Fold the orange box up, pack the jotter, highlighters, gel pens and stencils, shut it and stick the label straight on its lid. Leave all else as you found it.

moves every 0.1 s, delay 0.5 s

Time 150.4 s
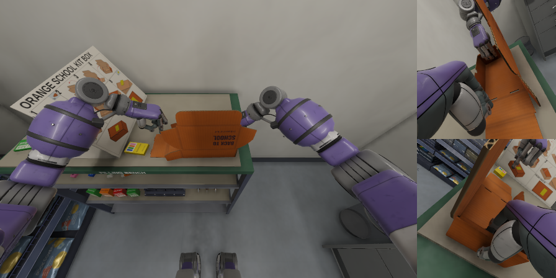C552 R529617343500600500400500501007t515533625i521555627m504556626r488556622e590574283 L453599335513599504406513469000t522456581i517452625m506456575r490460566e399577260 E500552

L476486478500466499500e510510455
Rt505534485r501495498 L483491485500476499500e510510472
Ri501480491r500495498
L498501499499498500500
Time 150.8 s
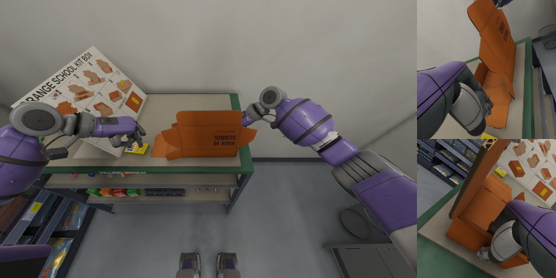C552 R529617343500600500400500501004t515533625i522551626m504553624r487553622e590574283 L444595319512599510420515442000t522456581i517452625m506456575r490460566e389572239 E500552

hold
hold
R500499500
R500498500
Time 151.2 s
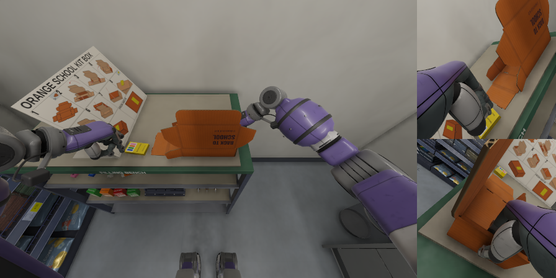C552 R529617343500600500400500501003t514535625i519553626m504554625r488554622e590574284 L436589311509598516451518415000t522456581i517452625m506456575r490460566e391575221 E500552

R500497497500506500500
R500498492500513500500
R500500488500518500500
R499500486500520500500
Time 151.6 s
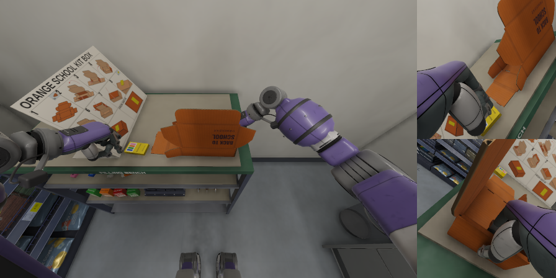C552 R529617343500600500400500501003t515535625i520553626m504554625r487553622e590574283 L435589310508598515453517414000t522456581i517452625m506456575r490460566e391575221 E500552

R497500485500523500500
R494500484500524501500
R491501482500526501500
R489501481499527500500
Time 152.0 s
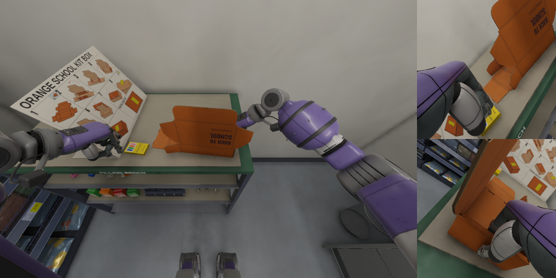C552 R529616341500600500401500513003t515535625i520553626m504553625r487553622e592575281 L435589310508598515453517414000t522456581i517452625m506456575r490460566e392575221 E500552

R487500482499528500500
R484500483500529500500
R482500485500528500500
R480500486500528500500
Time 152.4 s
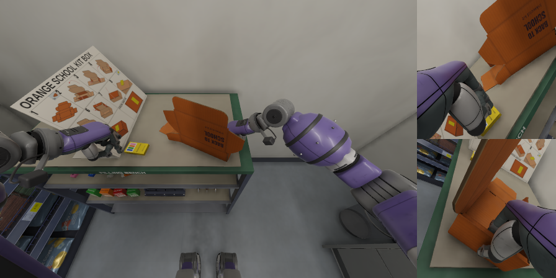C552 R527617334500600501413500549003t515535625i520554626m504553625r487553622e599578271 L435589310508598515453517414000t522456581i517452625m506456575r490460566e391575221 E500552

R480500488500527500500
R479500490500527500500
R480500492500525500500
R480500494500523500500
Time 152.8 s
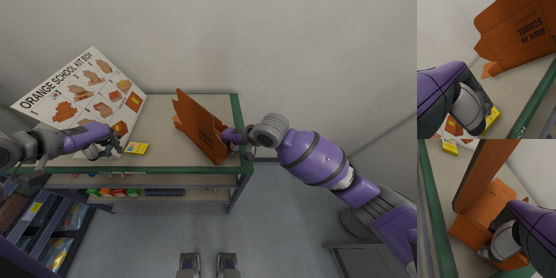C552 R521617327500600500435500576003t515535625i520554626m504553625r487553622e597583266 L435589310508598515453517414000t522456581i517452625m506456575r490460566e391575221 E500552

R482500496500521500500
R484500498500518499500t503533485i499479490m501494497r501495498
R489501499500511499500
R495503499
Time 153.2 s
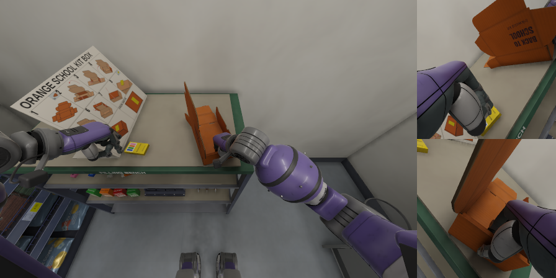C552 R513617322500600500468500595003t515535625i520554626m504553625r487552622e585593264 L435589310508598515453517414000t522456581i517452625m506456575r490460566e391575221 E500552

R500504500500501500500
Rt501533485i497480491
hold
hold
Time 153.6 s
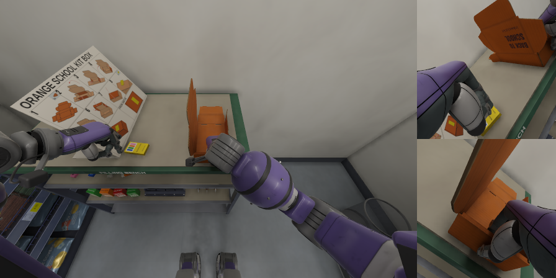C552 R505617321500600500497500600003t516535625i522553626m505553625r487552622e568599265 L435589310508598515453517414000t522456581i517452625m506456575r490460566e392575221 E500552

Rt501521493i500487495m500496499r501497499
Rt501503499i501496499m500499500r500499500
Rt501499500i502500500m500501500r500501500
Rt501499500i501501500m500502500r500502500
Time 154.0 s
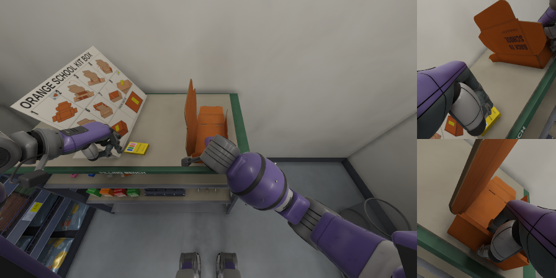C552 R505617321500600500498500600003t515535625i521553626m505553624r487552622e568599265 L435589311508598515453517414000t522456581i517452625m506456575r490460566e391575221 E500552

Rt500499500i501502500m500502500r500503500
Rt500498500i501503500m500503500r500503500
Rt500494499i501514500m500507500r500509499
Rt499490499i500518499m500512500r501508499
Rt499494499i500511498r501510500
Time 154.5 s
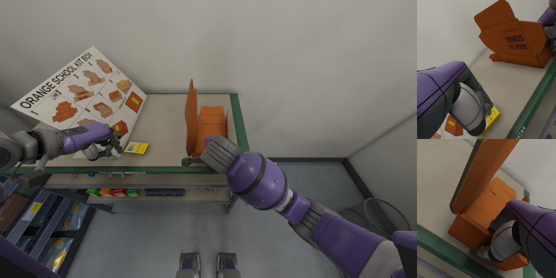C552 R505617321500600500498500600006t516533625i520554627m505554625r487553622e568599265 L435589310508598515453517414000t522456581i517452625m506456575r490460566e392575221 E500552

Ri500503499r500508500
Rt500501500
Ri500498500m499501500
R500498500
